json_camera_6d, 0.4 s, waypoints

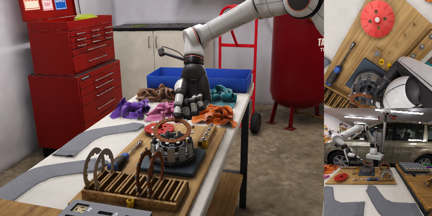R 49 23 1121, -29 59 -76, 21 81 55, 0, tips 21 58 176, 23 76 178, 9 64 89, -15 61 79, -31 59 72. Base. Camera 506, -4 -95 -30
{"arm": {"position": [0.049, 0.023, 1.121], "rotation": [-0.935, -0.001, 0.354, 0.206, 0.811, 0.548], "gripper": 0.000, "thumb": [0.021, 0.058, 0.176], "index": [0.023, 0.076, 0.178], "middle": [0.009, 0.064, 0.089], "ring": [-0.015, 0.061, 0.079], "little": [-0.031, 0.059, 0.072]}, "base": [0.000, 0.000, 0.000]}

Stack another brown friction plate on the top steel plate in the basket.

{"arm": {"position": [0.052, 0.046, 1.130], "rotation": [-0.910, 0.042, 0.413, 0.244, 0.859, 0.450], "gripper": 0.000, "thumb": [0.024, 0.076, 0.170], "index": [0.026, 0.060, 0.171], "middle": [0.009, 0.064, 0.089], "ring": [-0.015, 0.061, 0.079], "little": [-0.030, 0.059, 0.073]}, "base": [0.000, 0.000, 0.000]}
